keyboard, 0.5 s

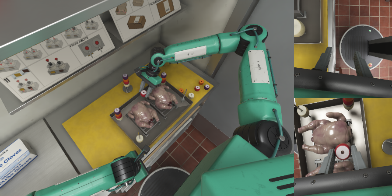R -16 671 441, -30 90 -30, -71 0 71, 35. L -12 764 111, 36 90 24, 56 0 -83, 49. Base. Camera 856, 0 86 52, 100 0 0

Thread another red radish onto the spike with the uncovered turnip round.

R> a7 r20 s117 q30 x5
